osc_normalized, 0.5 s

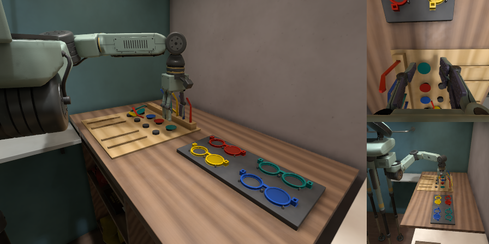R 652 114 894, 0 2 -100, -100 8 0, 55. Base. Camera 207 -403 1135, 64 67 -37, 73 -68 3

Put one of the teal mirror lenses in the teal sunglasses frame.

[0.090, 0.201, -0.157, -0.031, -0.008, -0.009, 0.09, 0.000, 0.000, 0.000]
